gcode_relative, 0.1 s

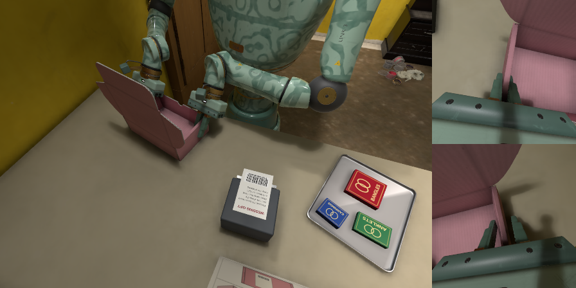R 469 -158 41, 59 4 -80, 10 -100 2, 32. L 405 62 36, 59 8 -80, 12 -99 -2, 9. Base. Camera 664 402 546, -42 -42 -81, -68 73 -3

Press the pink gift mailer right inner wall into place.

T1 G91 G1 X0.0 Y0.0 Z0.0 A0.0 B0.0 C0.0 S31.6
T2 G91 G1 X0.0 Y0.0 Z0.0 A0.0 B0.0 C0.0 S0.0
